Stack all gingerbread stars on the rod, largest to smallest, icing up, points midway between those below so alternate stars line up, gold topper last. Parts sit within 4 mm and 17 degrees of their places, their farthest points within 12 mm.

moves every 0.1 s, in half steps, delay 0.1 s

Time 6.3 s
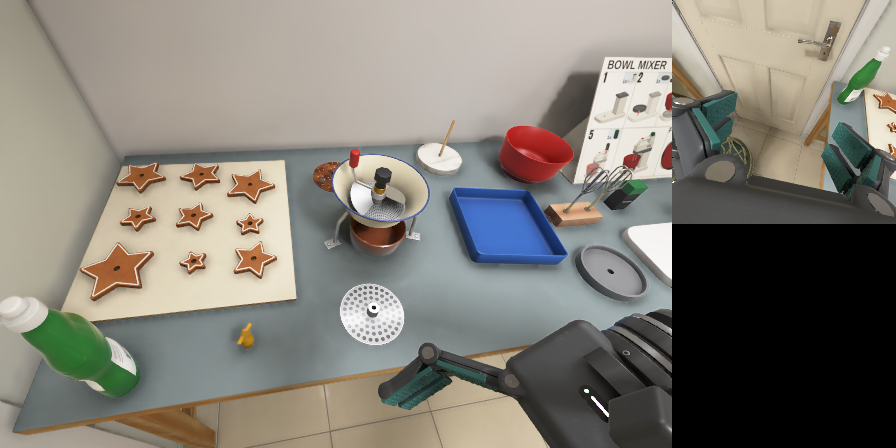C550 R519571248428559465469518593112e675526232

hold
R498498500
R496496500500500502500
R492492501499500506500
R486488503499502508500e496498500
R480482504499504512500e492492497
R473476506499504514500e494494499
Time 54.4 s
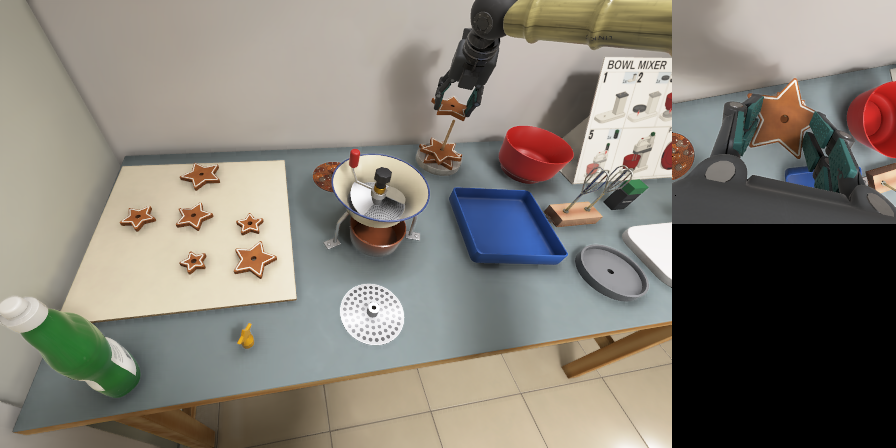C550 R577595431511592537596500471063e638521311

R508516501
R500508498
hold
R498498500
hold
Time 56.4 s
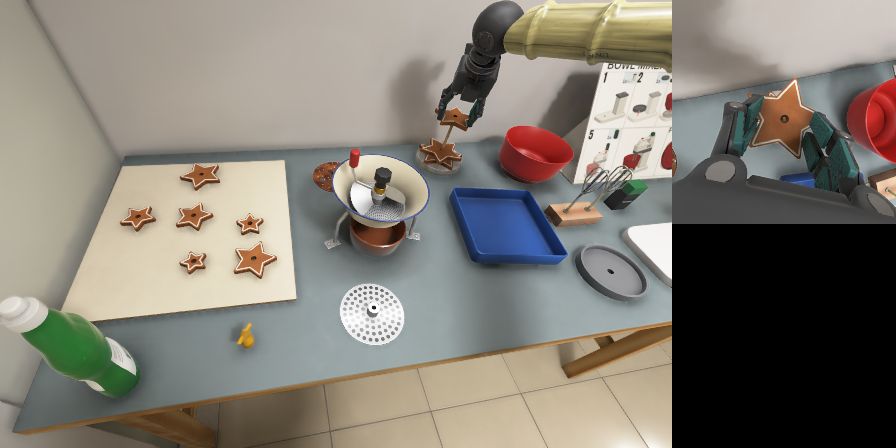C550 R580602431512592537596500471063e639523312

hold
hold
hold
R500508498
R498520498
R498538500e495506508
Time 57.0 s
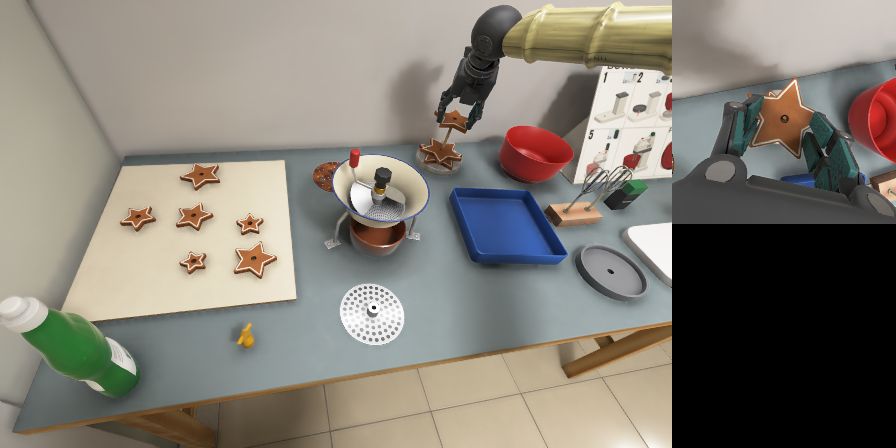C550 R580603431512592537596500470063e640523313

R498552500e495508512
R498562498
R500564498
R500556498
R498542500
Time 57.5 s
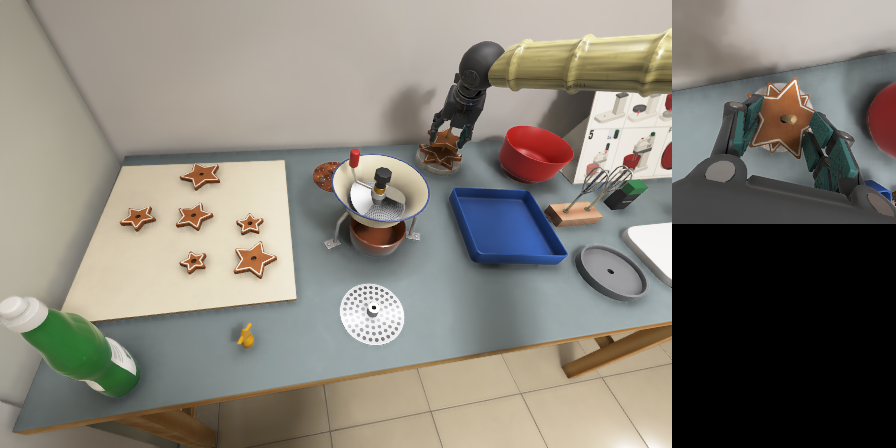C550 R580619431512592537596499470063e639526316

R498528498
R498518498500500500512
hold
hold
hold
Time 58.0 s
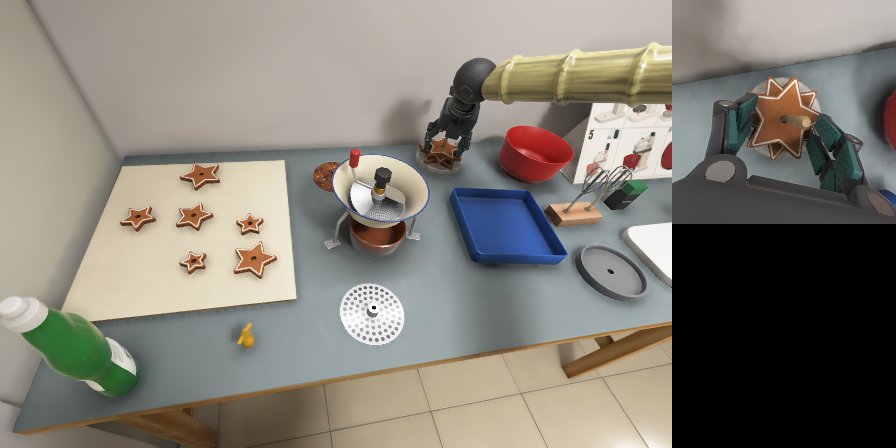C550 R579625431512592537596499470075e638528318

hold
hold
R500486500
R500468498
R498440498
R498416498
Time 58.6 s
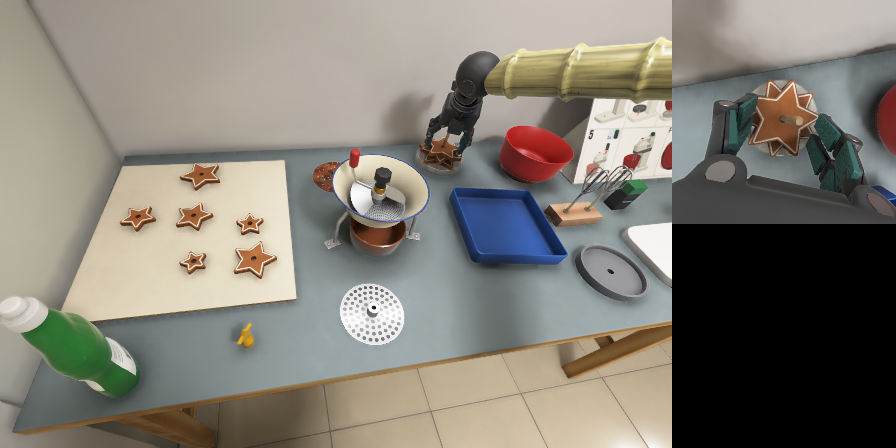C550 R580618431512592537596500471075e639526316

R498400498500498500500
R494394498500496500500
R476404496500492500500
R453420492500488500500
R425448484500484500500
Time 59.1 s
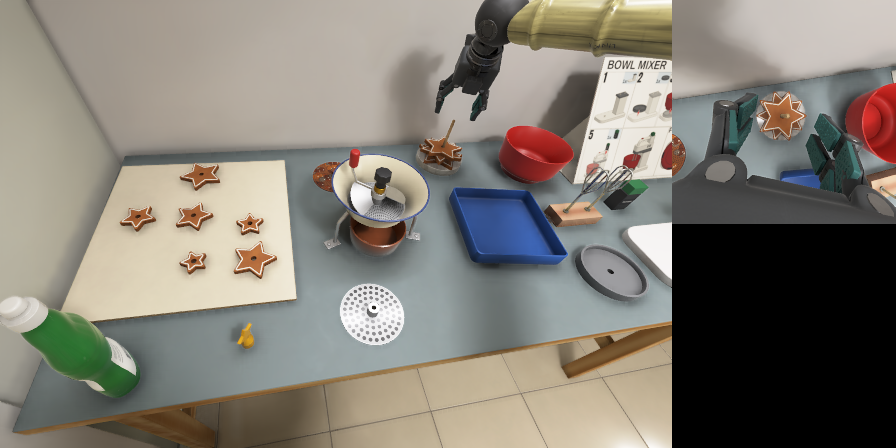C550 R575593430509592538597500477075e638520311

R404472478500484500500
R396496477500484498500
R394512477500482500500e447484514
R394520475500482500500e449490516
R396522475500482500500e450496520
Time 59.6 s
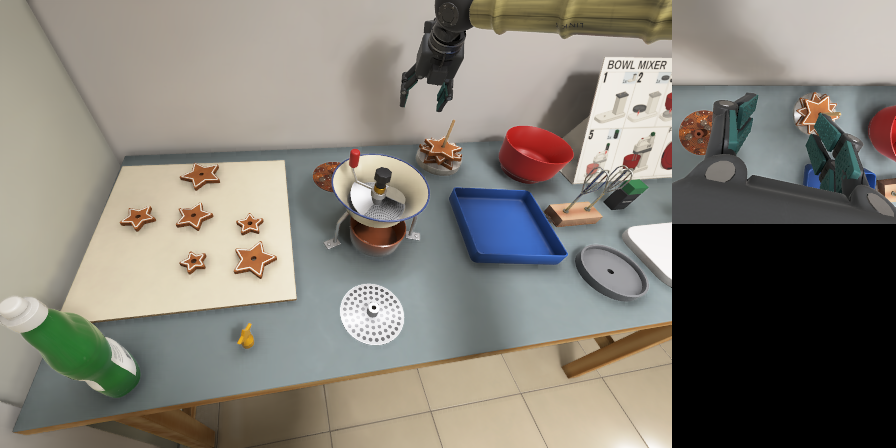C550 R547592424504592539600499492075e625516314

R394522477500482502500e448498520
R394524477500484502500
R396524475500484502500
R396524475500482502500
R396524477500482500500
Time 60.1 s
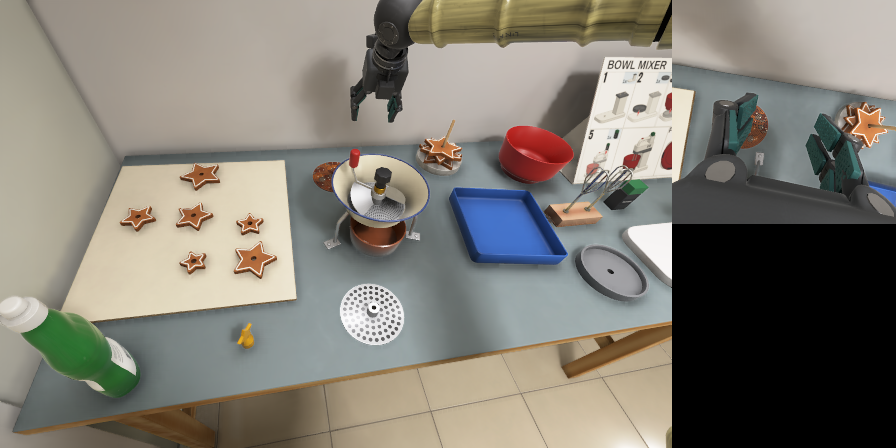C550 R521598418498592539600499507075e613515318

R396524477500482500500
R394524477500482502500
R396522477500482502500
R398522477500484500500
R396524475500484500500
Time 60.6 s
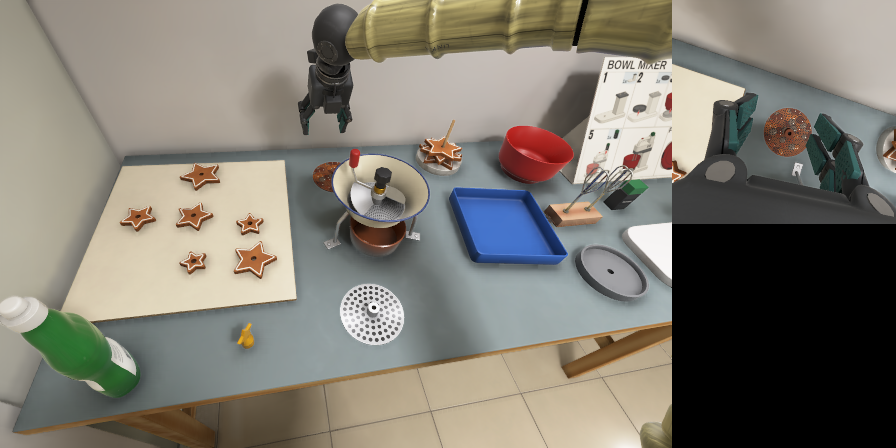C550 R493604411492592538597499523075e595517324

R394524475500482502500e431512514
R396522477500482502500
R396524477500482500500
R396524477502482500500
R396524475502482502500
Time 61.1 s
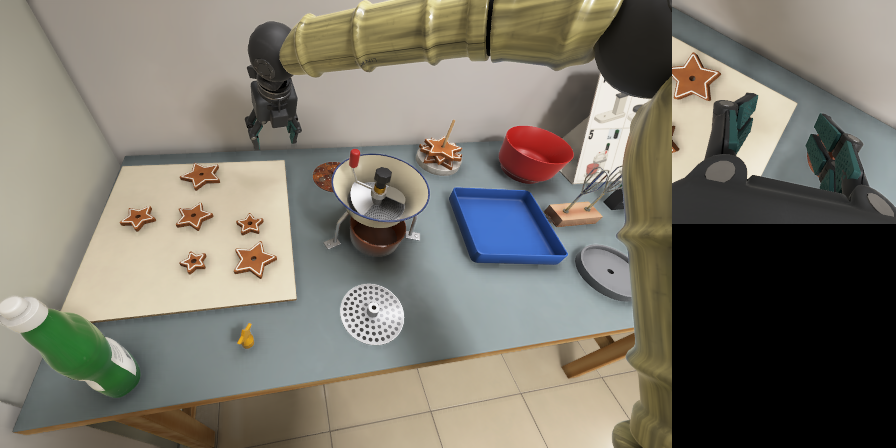C550 R461612404486592535591499540075e571523329

R398522475500484502500
R398522477500484502500
R398524477500482502500
R406526478500484500500
R417526481502486500500e434530498
